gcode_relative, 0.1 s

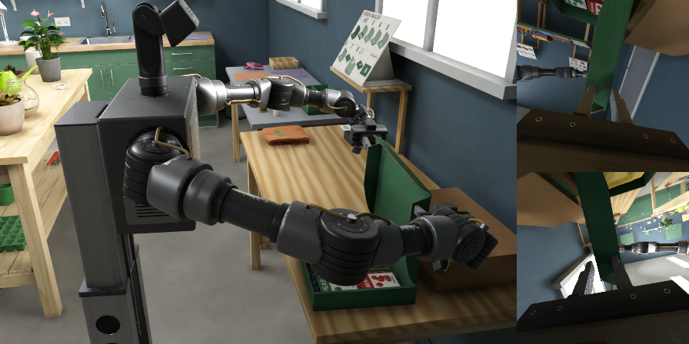R 671 -135 1099, -1 98 -18, -100 0 3, 32. L 667 263 1097, 0 -98 -18, 100 1 -4, 28. Base. Camera 222 -1112 1658, 5 91 -41, 100 -7 -2

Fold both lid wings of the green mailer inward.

T1 G91 G1 X0.5 Y0.1 Z0.0 A0.0 B0.0 C0.0 S36.4
T2 G91 G1 X0.9 Y-0.3 Z-1.0 A0.0 B0.0 C0.0 S36.3
